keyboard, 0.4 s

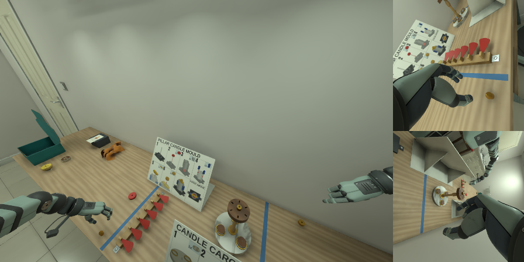R 466 425 262, -8 93 36, -98 -1 -20, 33, tips 13 7 104, 13 71 105, 5 36 62, -9 34 55. L -436 657 309, 1 100 1, -92 2 -38, 42, tips 13 -12 104, 20 -67 105, 6 -67 105, -8 -34 55. Base. Camera 747, 0 51 86, 100 0 0

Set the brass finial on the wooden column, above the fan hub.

L> a24 f11 s4 q2
